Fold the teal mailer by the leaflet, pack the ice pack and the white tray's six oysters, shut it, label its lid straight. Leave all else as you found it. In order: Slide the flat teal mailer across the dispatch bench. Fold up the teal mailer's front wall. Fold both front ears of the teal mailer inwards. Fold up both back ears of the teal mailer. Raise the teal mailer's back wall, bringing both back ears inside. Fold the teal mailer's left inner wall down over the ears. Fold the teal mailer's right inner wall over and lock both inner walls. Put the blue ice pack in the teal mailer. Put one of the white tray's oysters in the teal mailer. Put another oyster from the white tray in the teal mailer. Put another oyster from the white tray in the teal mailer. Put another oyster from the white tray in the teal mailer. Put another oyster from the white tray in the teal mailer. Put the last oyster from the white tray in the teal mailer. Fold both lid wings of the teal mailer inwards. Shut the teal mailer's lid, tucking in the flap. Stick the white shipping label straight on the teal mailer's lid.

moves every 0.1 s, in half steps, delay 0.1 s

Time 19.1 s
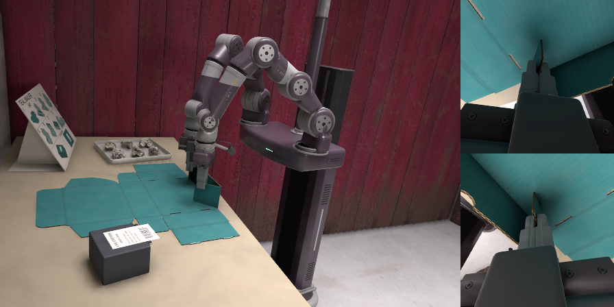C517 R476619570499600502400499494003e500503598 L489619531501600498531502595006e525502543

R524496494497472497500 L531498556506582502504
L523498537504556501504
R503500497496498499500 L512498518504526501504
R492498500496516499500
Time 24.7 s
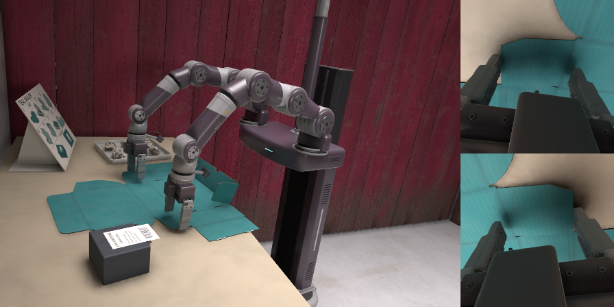C517 R423629571502600491445508583094e471529604 L473630492492600505445491583094e521525519

R516454479481502503500 L487454525506500518500
R516460479481502501500 L487460525508500517500
R509472490481502495500 L494472513513500514500
R498486508482502489500 L506486491518500511500
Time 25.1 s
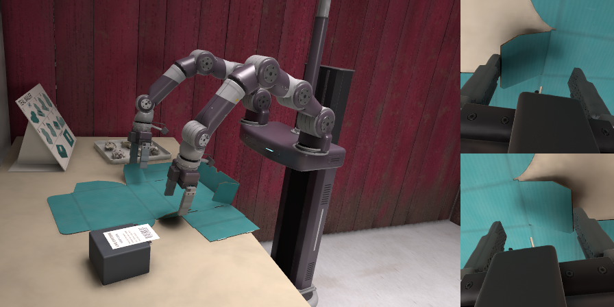C517 R426619567498598479446517582094e475520607 L471620496479598507447483583094e525516521

R487510524482498481500 L516510477525502509500
R483536531482496474500 L519536474529504506500
R486548521487496478500 L511548480527506499500
R493546511492496483500 L506546491520506495500
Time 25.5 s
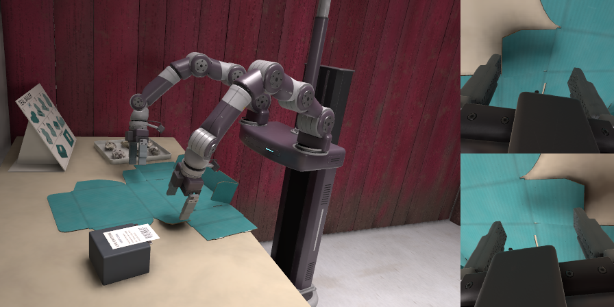C517 R424621571511594467448534579094e469525612 L474622492474594524449466579093e528521513

R501528504 L505526497511504497500
L504506499
hold
R503498503
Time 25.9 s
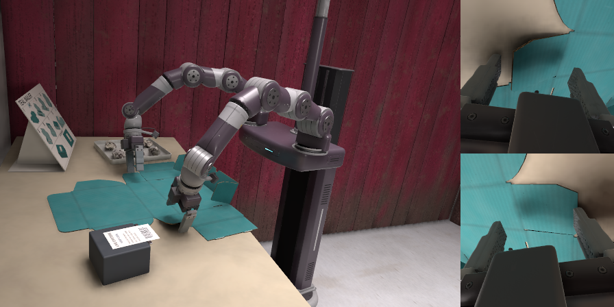C517 R422628572518591464450541576094e465534614 L474629491477591534451459577093e527531508

R501500502502500501500 L499500502497500497500
R499504504511500505500 L499506504482500489500
R498510506524500511500 L498510506466498481500
R498514508529500514500 L498512506457498474500
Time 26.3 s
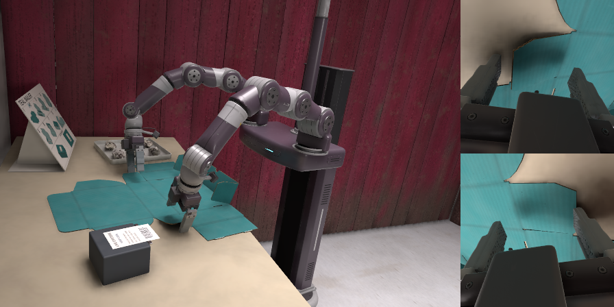C517 R423628572517593467449537578094e465534613 L474629491480594529449465579093e526530510

R501514504529500514500 L497514505455500474500
R502518499525500513500 L497516503459500477500
R503518495520500511500 L499516502466500481500
R508510492513500506500 L499510502480500489500
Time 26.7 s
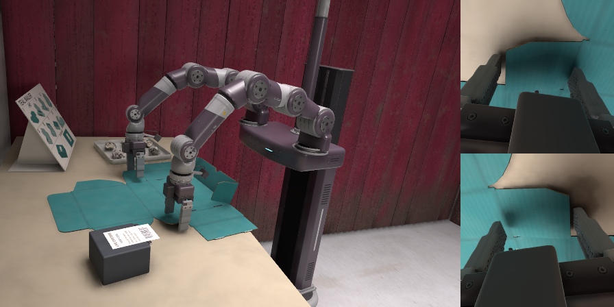C517 R422632573507599487447515583094e468534606 L474633492498600499446500584093e519528520

R512504487
R510502484 L502510501499500498500
R511500482
R511500482
